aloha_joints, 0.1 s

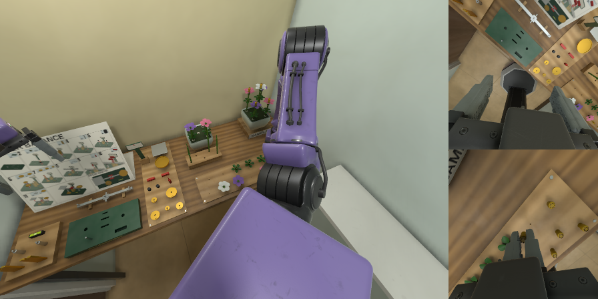R joints 148 47 -59 108 37 -16 -25, 190 -630 63, 3 -9 -100, -95 -32 0, 11. L joints 141 -7 29 62 16 -96 58, 564 37 405, 0 0 -100, 0 -100 0, 94. Torso joints 829. Base. Head -55 52. Camera 92 -62 730, 35 -50 -79, -82 -57 0
[2.461, -0.126, 0.503, 1.087, 0.285, -1.676, 1.018, 1.00, 2.575, 0.825, -1.025, 1.885, 0.646, -0.284, -0.436, 0.12, 0.829, 0.000, 0.000, 0.000, -0.958, 0.911]

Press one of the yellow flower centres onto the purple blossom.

[2.460, -0.126, 0.502, 1.086, 0.285, -1.676, 1.018, 1.00, 2.529, 0.651, -0.954, 1.953, 0.681, -0.348, -0.307, 0.00, 0.829, 0.000, 0.000, 0.000, -0.956, 0.911]
